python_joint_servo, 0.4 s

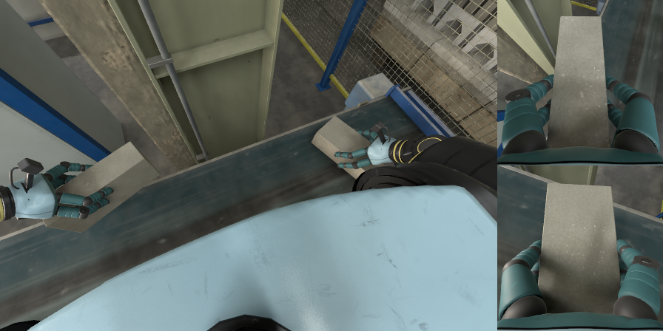R joints -32 1 56 117 62 -80 20, 274 -455 379, 61 17 -77, 35 -94 7, 97, tips 19 -56 132, 19 57 132, -19 63 131, -19 -66 130. L joints -30 64 20 127 96 -64 41, 381 244 511, 24 -63 -74, -93 -36 0, 58, tips 18 36 131, 19 -38 131, -19 -38 131, -19 36 131. Torso joints 804. Base. Head -23 66. Camera 109 -19 961, 37 -16 -91, -39 -92 0
right.servo_j([-0.556, 0.015, 0.973, 2.049, 1.081, -1.389, 0.354])
right.gripper.move(0.097)
right.move_thumb(0.019, -0.056, 0.132)
right.move_index(0.019, 0.057, 0.132)
right.move_middle(-0.019, 0.063, 0.131)
right.move_ring(-0.019, -0.066, 0.130)
left.servo_j([-0.515, 1.125, 0.353, 2.224, 1.681, -1.123, 0.711])
left.gripper.move(0.058)
left.move_thumb(0.018, 0.036, 0.131)
left.move_index(0.019, -0.038, 0.131)
left.move_middle(-0.019, -0.038, 0.131)
left.move_ring(-0.019, 0.036, 0.131)
torso.move(0.804)
base.move(0.000, 0.000, 0.000)
head.move(-0.399, 1.151)

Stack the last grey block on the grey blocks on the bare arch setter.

right.servo_j([-0.569, 0.017, 1.001, 2.095, 1.136, -1.453, 0.413])
right.gripper.move(0.080)
right.move_thumb(0.019, -0.042, 0.134)
right.move_index(0.019, 0.036, 0.134)
right.move_middle(-0.019, 0.043, 0.135)
right.move_ring(-0.019, -0.051, 0.135)
left.servo_j([-0.538, 1.105, 0.401, 2.234, 1.694, -1.148, 0.703])
left.gripper.move(0.043)
left.move_thumb(0.019, 0.011, 0.124)
left.move_index(0.019, 0.002, 0.118)
left.move_middle(-0.019, 0.002, 0.118)
left.move_ring(-0.019, -0.003, 0.118)
torso.move(0.805)
head.move(-0.397, 1.151)
